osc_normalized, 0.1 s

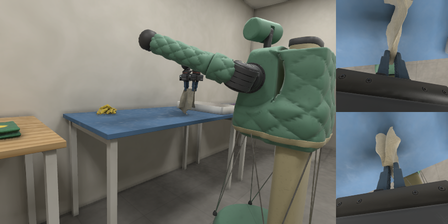R 710 -91 1012, -11 4 -99, -30 -95 -1, 8. L 598 -57 1013, 12 -3 -99, -30 -95 0, 13. Base. Camera -354 1129 1040, 72 -68 -14, -69 -73 4

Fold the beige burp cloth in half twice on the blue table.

[-0.031, -0.018, 0.038, -0.009, -0.006, 0.089, 0.89, -0.043, -0.052, 0.042, 0.001, 0.000, 0.078, 0.89, 0.000, 0.000, 0.000]
